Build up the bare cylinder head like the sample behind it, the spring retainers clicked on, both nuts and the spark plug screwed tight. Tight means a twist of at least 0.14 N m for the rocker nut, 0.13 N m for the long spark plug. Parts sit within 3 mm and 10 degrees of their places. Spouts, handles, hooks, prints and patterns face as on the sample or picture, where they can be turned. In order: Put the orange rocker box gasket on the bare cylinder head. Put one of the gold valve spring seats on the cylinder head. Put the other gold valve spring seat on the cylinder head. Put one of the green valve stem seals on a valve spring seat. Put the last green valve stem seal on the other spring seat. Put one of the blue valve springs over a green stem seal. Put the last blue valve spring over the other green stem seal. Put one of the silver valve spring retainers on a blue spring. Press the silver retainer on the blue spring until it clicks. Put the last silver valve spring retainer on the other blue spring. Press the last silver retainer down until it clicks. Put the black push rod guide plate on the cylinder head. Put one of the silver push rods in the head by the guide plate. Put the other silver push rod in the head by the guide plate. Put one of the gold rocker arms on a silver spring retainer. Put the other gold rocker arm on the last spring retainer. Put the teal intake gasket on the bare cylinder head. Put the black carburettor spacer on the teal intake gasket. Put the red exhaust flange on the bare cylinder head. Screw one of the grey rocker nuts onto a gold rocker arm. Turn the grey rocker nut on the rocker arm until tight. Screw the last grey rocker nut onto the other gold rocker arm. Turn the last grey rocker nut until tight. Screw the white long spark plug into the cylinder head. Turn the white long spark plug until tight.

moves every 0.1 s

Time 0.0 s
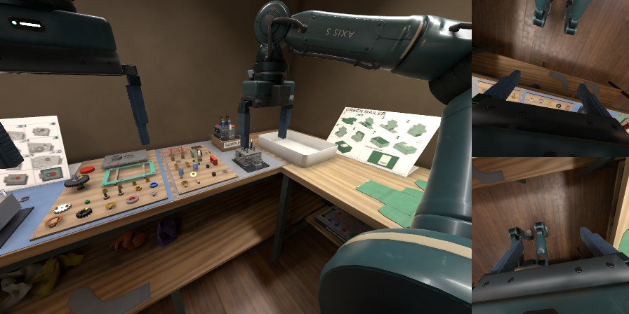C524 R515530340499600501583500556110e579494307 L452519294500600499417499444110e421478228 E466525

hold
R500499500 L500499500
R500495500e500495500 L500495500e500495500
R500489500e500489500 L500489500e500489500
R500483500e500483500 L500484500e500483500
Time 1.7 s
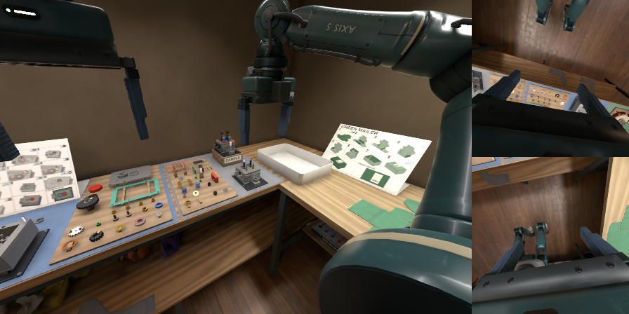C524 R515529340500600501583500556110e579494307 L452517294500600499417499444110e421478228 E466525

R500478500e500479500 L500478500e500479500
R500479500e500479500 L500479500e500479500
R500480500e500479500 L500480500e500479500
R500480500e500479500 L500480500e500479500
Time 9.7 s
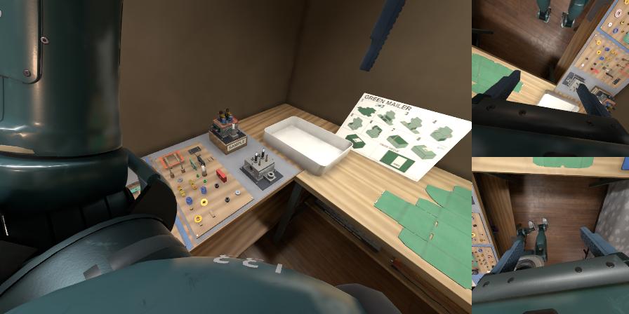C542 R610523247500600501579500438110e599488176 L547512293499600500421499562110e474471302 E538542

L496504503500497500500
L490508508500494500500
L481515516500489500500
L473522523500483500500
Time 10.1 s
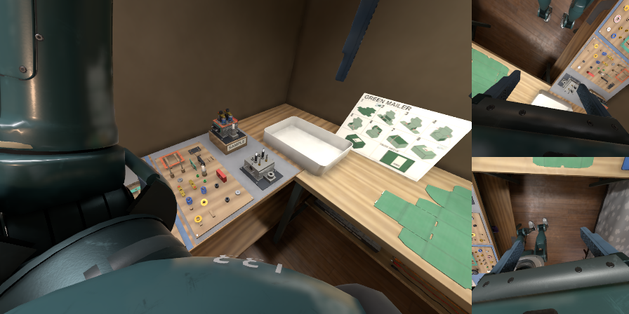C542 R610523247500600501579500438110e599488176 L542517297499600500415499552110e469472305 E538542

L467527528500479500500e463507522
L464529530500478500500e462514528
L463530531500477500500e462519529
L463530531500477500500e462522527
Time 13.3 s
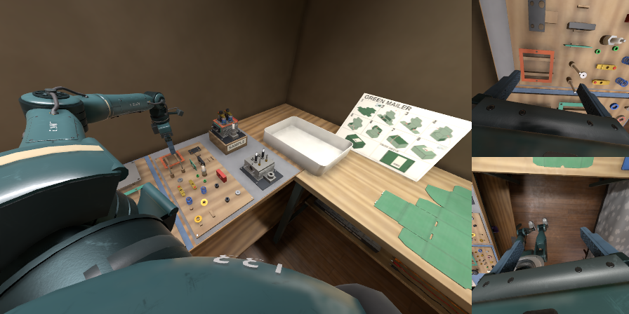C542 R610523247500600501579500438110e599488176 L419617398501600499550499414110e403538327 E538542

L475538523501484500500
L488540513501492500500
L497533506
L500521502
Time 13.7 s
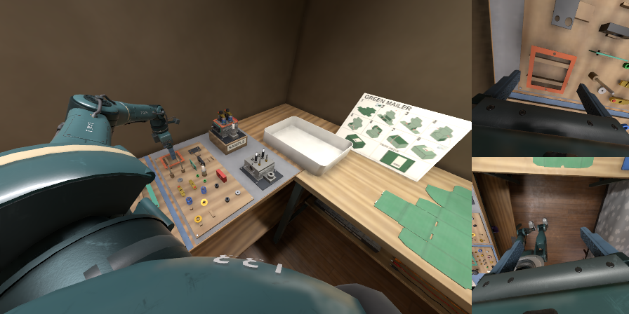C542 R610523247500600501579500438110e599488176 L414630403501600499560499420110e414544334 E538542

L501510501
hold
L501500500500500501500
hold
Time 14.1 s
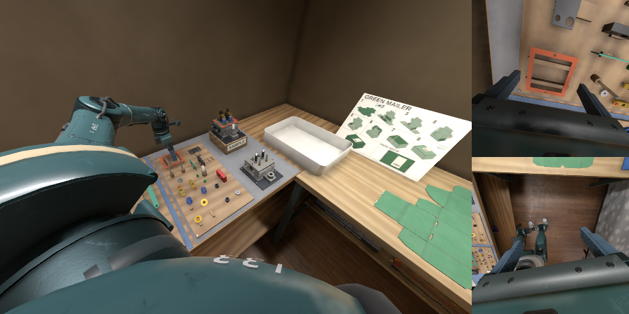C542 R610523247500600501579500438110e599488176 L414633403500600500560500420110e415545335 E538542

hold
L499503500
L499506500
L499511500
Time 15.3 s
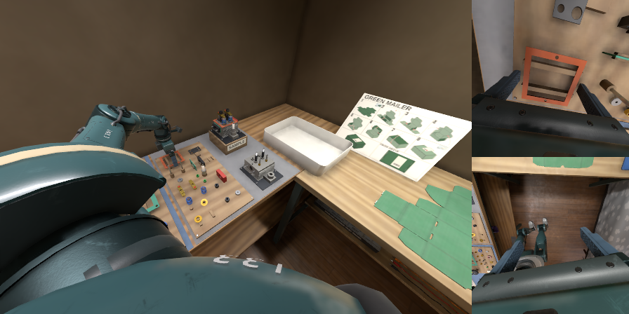C542 R610523247500600501579500438110e599488176 L413642402499600500559500419110e419551337 E538542

L500500500500500500487
hold
hold
hold
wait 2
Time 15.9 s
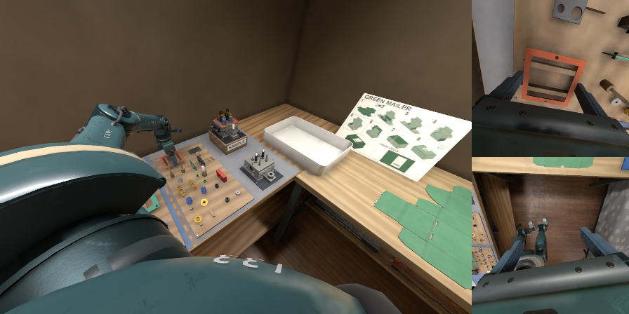C542 R610523247500600501579500438110e599488176 L413642402499600500559500419100e419551337 E538542

L500497500
L501491500
L505481499
L513470498
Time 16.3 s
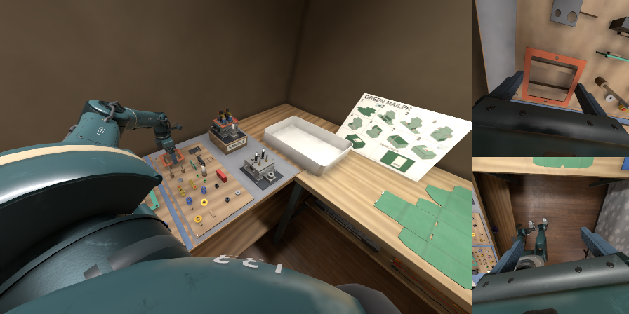C542 R610523247500600501579500438110e599488176 L414636402499600500559501419100e417548336 E538542

L523464497
L533463495
L541469494
L548477493
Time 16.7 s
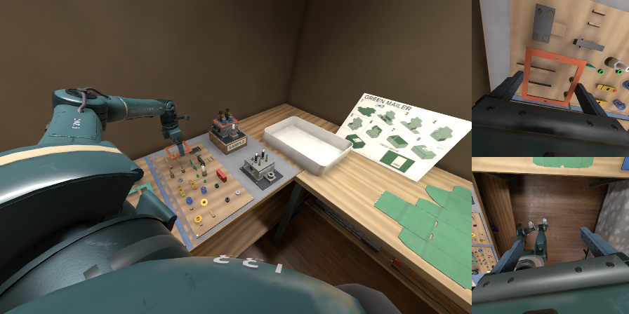C542 R610523247500600501579500438110e599488176 L429622400499600500559501419100e411540333 E538542

L551485492499500500500
L553490492
L555492492
L554492492
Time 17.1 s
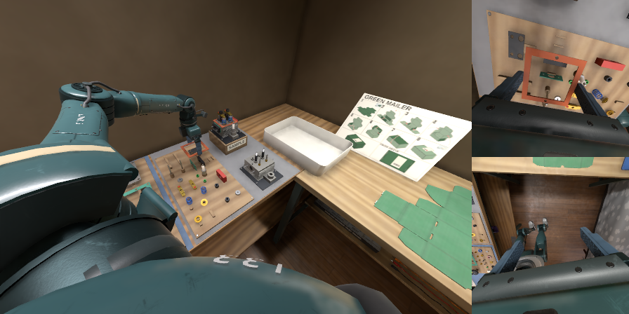C542 R610523247500600501579500438110e599487176 L448618397499600500559501419100e415538335 E538542

L554492492
L553492493e525491512
L554492493
L554492493
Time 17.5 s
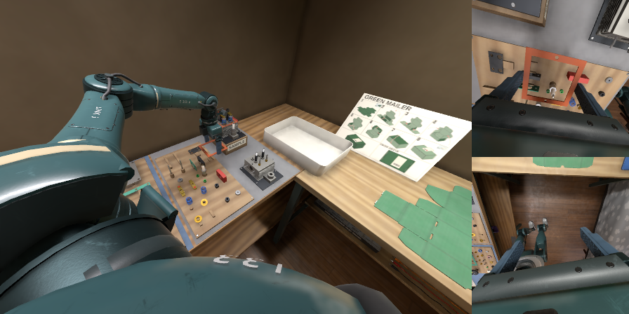C542 R610523247501600501579500438110e599487176 L473615394499600500559501419100e425535340 E538542

L553493492
L553492492
L553492492
L554493492
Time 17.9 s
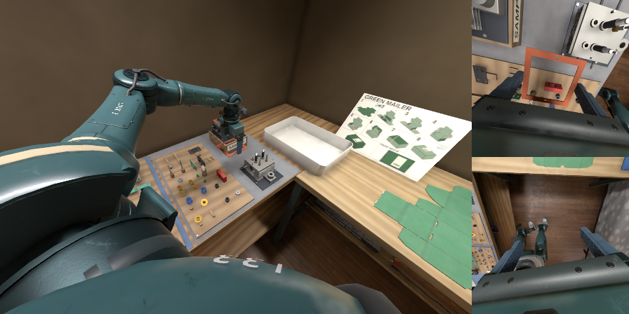C542 R610523247501600501579500438110e599488176 L493612391499600500559501419100e439533344 E538542

L553495492
L554497493
L553499493
L551503493e547502499
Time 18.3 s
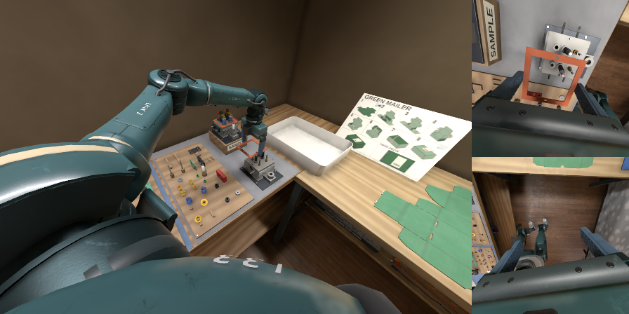C542 R610523247501600501579500438110e599488176 L518611387499600499559500419100e457534346 E538542

L540513494e538507497
L521529497
L505535500
L499527501
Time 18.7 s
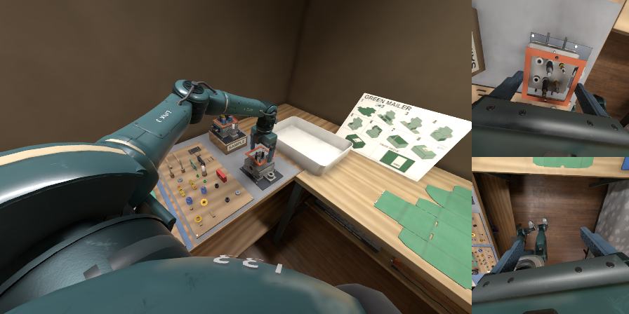C542 R610523247500600501579500438110e599487176 L526620386498600499559500419100e468539345 E538542

L500515501
hold
hold
L500499500
hold
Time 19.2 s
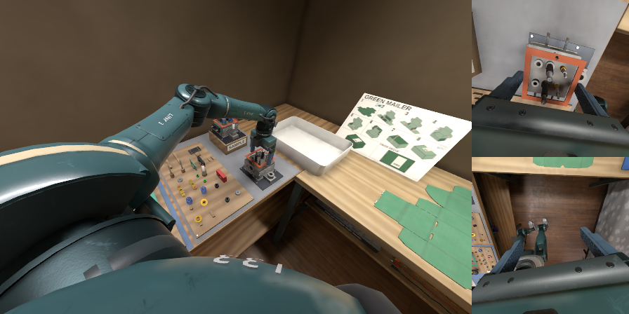C542 R610523247500600501579500438110e599488176 L526624386499600500559500419100e469542345 E538542

L500501500
L500503501
L500506502
L500507502
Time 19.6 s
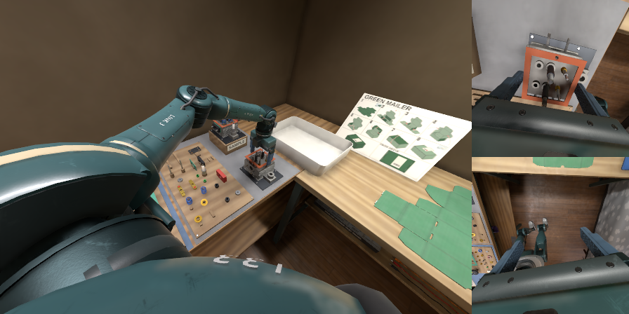C542 R610523247500600501579500438110e599488176 L526625386499600500559501419100e470542345 E538542

L500508501501500500500
L500508501
L500508500
L500506500
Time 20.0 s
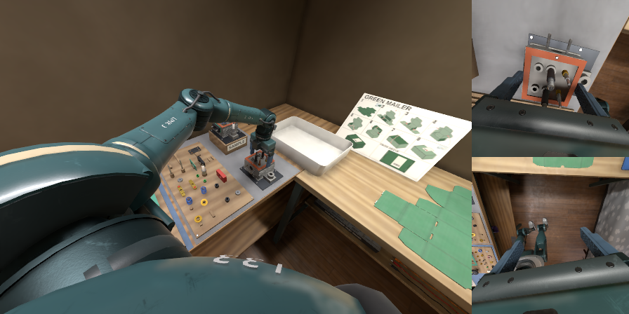C542 R610523247500600501579500438110e599488176 L526629386499600501559501419100e470544345 E538542

L500504500
hold
hold
L500501500500500500507
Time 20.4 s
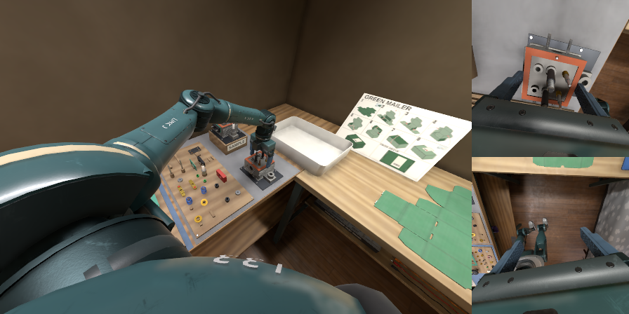C542 R610523247500600501579500438110e599488176 L526629387499600501559501419100e471545345 E538542

hold
hold
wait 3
L499499500
L499493500
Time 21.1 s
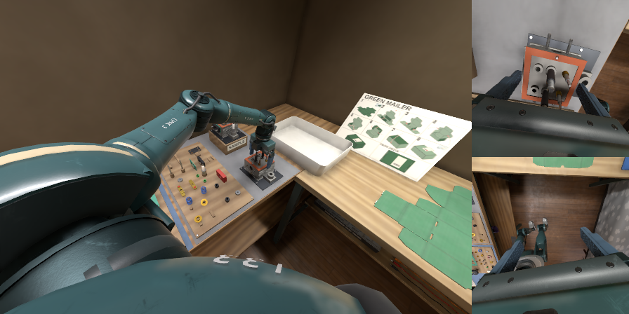C542 R610523247500600501579500438110e599488176 L526630387499600501559501419107e471545345 E538542

L500486500
L501473500
L500462499
L493458494500498500500
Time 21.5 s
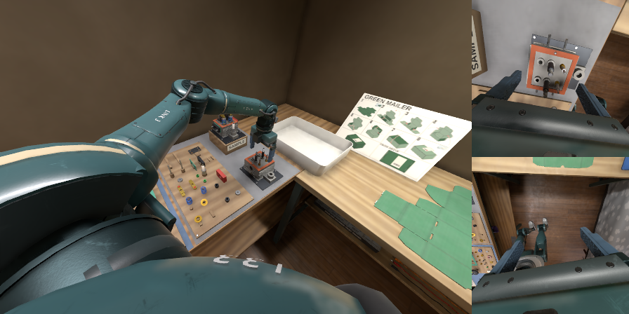C542 R610523247500600501579500438110e599487176 L526617386499600501559501419107e468539345 E538542

L486464486499495500460
L475483475499491500460
L467502467499489500460e455486499
L463514463500488500460
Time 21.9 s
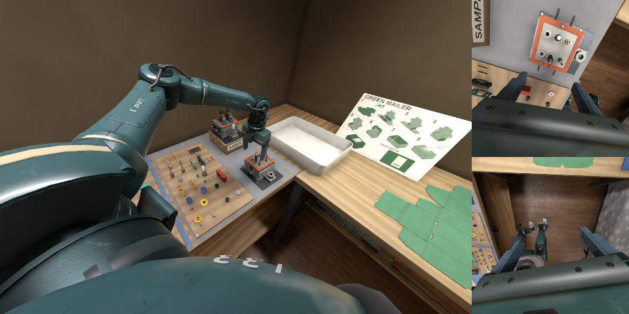C542 R610523247500600501579500438110e599488176 L516611378499600500567501426086e453531346 E538542

L464516462500487500460
L464517462499487500460
L465517462499487500460e459511492
L464517462499487500466
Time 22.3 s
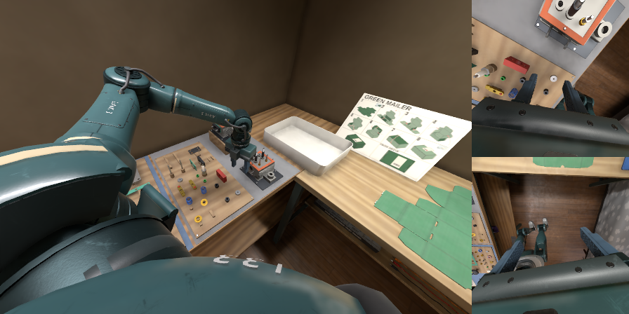C542 R610523247500600501579500438110e599488176 L499619360499600500581501442046e435532343 E538542

L463517463500487501500
L463517463500487501500e461514485
L465517463499488500500
L464517463499488500500
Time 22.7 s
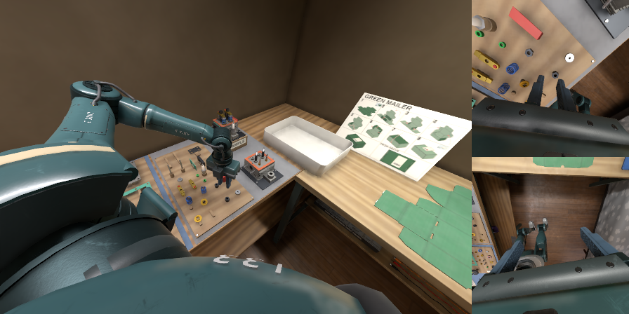C542 R610523247500600501579500438110e599487176 L484625344499600500591501458025e419537337 E538542

L465516463500487500500
L464517463500487500500
L464517464500488500500
L467515466500489501500
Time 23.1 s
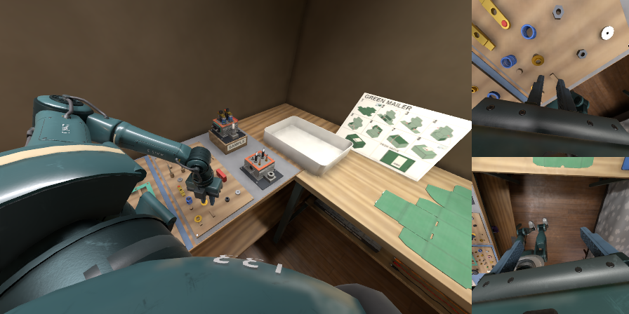C542 R610523247500600501579500438110e599487176 L469632329499600500597501475025e404541328 E538542

L470514469499489501500
L478510478499492500500
L486506486500495500500
L494503494
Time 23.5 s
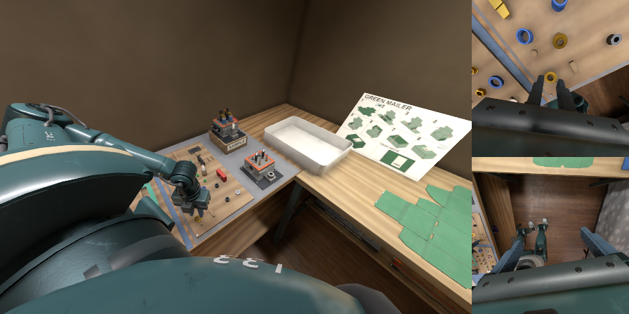C542 R610523247500600501579500438110e599487176 L462635321499600500599501484025e397542320 E538542

hold
hold
hold
L500503499
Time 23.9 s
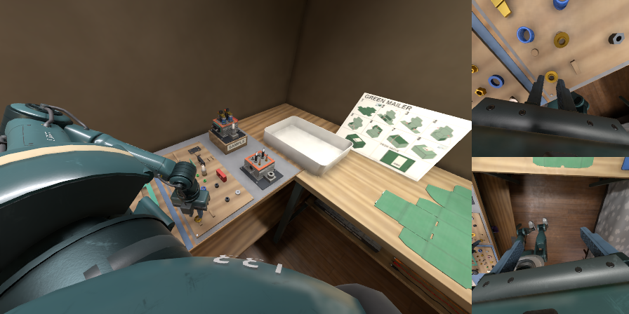C542 R610523247500600501579500438110e599487176 L461635321499600500599501485025e397542320 E538542

L501506499
L501510498
L501512499
L500512500
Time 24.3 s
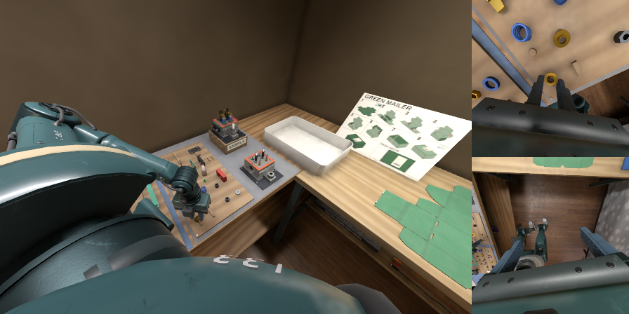C542 R610523247500600501579500438110e599487176 L461639320499600500599501485025e399543322 E538542

L500509500
hold
hold
L500501500500500500486
